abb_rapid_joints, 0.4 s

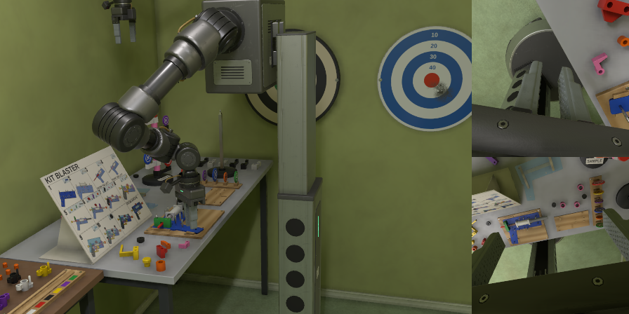R joints 134 13 -132 74 -75 48 142, 602 -221 638, -1 -1 -100, 0 -100 1, 110. L joints 40 48 -112 128 -53 -61 22, 166 284 116, -1 0 -100, 73 -68 0, 20. Torso joints 932. Base. Camera -406 1707 716, 28 -93 -25, -96 -28 -3
T_ROB_R: MoveAbsJ [133.6,13.1,-132.5,74.4,-74.5,48.5,141.6], vmax, fine, tool0;
T_ROB_R: g_MoveTo 110.0;
T_ROB_L: MoveAbsJ [40.3,48.1,-111.9,127.7,-52.9,-60.8,21.6], vmax, fine, tool0;
T_ROB_L: g_MoveTo 19.9;
Set_torso [931.8];
Set_base [0.0,0.0,0.0];

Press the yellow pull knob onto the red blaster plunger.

T_ROB_R: MoveAbsJ [133.1,11.9,-133.1,72.8,-74.6,49.1,141.0], vmax, fine, tool0;
T_ROB_L: MoveAbsJ [40.3,48.9,-111.4,127.0,-51.3,-59.6,19.1], vmax, fine, tool0;
Set_base [-2.3,-0.1,3.6];
